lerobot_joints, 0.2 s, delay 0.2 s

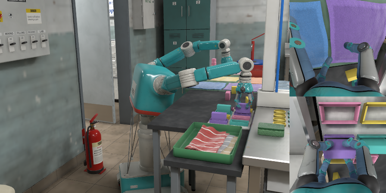R joints 77 107 -57 70 -76 103 62, 398 -669 62, 0 0 -100, -24 97 0, 33, tips 0 -22 122, 23 0 122, 0 24 122, -24 0 122. L joints 132 25 -99 48 -63 89 59, 612 42 110, 20 4 -98, 96 20 21, 43, tips 0 28 123, 97 0 108, 0 -29 123, -96 0 108. Torso joints 188. Base. Camera -312 -2133 509, 13 96 -24, 99 -14 -3
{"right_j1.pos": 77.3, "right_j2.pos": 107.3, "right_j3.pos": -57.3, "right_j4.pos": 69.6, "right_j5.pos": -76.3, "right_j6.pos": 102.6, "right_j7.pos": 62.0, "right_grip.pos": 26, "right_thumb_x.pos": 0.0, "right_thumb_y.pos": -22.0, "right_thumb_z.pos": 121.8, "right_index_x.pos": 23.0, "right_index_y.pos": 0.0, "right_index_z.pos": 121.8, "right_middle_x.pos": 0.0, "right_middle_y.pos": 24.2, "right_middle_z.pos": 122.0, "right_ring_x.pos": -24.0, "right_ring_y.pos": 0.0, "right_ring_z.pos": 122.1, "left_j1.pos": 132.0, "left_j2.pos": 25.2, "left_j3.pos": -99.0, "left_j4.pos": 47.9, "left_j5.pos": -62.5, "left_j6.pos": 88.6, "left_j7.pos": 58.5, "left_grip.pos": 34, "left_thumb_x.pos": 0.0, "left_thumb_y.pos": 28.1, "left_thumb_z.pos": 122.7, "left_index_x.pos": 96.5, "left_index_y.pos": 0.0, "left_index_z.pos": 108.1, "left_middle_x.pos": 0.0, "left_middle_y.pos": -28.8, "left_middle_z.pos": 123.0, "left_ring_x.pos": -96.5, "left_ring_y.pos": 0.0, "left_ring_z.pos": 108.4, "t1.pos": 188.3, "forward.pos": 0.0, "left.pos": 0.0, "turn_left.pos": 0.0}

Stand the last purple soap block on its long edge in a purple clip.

{"right_j1.pos": 75.8, "right_j2.pos": 107.8, "right_j3.pos": -58.2, "right_j4.pos": 70.7, "right_j5.pos": -75.2, "right_j6.pos": 100.4, "right_j7.pos": 62.2, "right_grip.pos": 14, "right_thumb_x.pos": 0.0, "right_thumb_y.pos": 7.4, "right_thumb_z.pos": 102.2, "right_index_x.pos": -16.9, "right_index_y.pos": 0.0, "right_index_z.pos": 91.0, "right_middle_x.pos": 0.0, "right_middle_y.pos": -15.8, "right_middle_z.pos": 91.1, "right_ring_x.pos": 16.9, "right_ring_y.pos": 0.0, "right_ring_z.pos": 91.2, "left_j1.pos": 132.0, "left_j2.pos": 25.1, "left_j3.pos": -99.0, "left_j4.pos": 47.7, "left_j5.pos": -62.5, "left_j6.pos": 88.6, "left_j7.pos": 58.4, "left_grip.pos": 35, "left_thumb_x.pos": 0.0, "left_thumb_y.pos": 28.2, "left_thumb_z.pos": 122.7, "left_index_x.pos": 96.7, "left_index_y.pos": 0.0, "left_index_z.pos": 108.0, "left_middle_x.pos": 0.0, "left_middle_y.pos": -28.3, "left_middle_z.pos": 122.9, "left_ring_x.pos": -96.2, "left_ring_y.pos": 0.0, "left_ring_z.pos": 108.6, "t1.pos": 188.3, "forward.pos": 0.0, "left.pos": 0.0, "turn_left.pos": 0.0}
